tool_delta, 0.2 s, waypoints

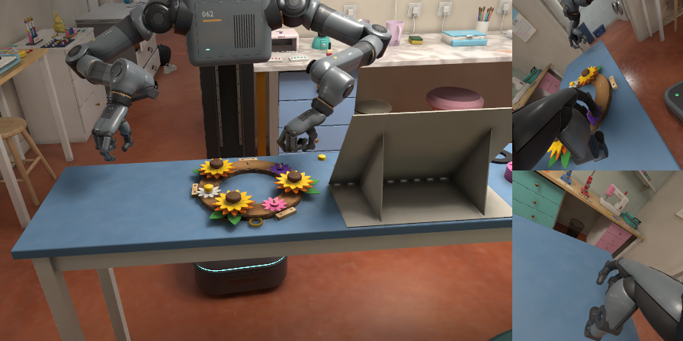R -384 519 1005, 1 100 -1, -43 -1 -90, 26, tips 17 17 107, 27 76 109, 6 43 75, -13 40 67. L 108 552 1070, 0 100 -1, 95 0 31, 13, tips 17 -26 108, 26 -67 109, 6 -44 75, -13 -40 67. Base. Camera 603, -1 49 87, 100 2 0

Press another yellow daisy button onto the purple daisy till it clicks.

R500500500500500500501t500500500i500500500m500500500r500500499 L512549503500501497499t500500499i500500500m500500500r500500500 B500500500
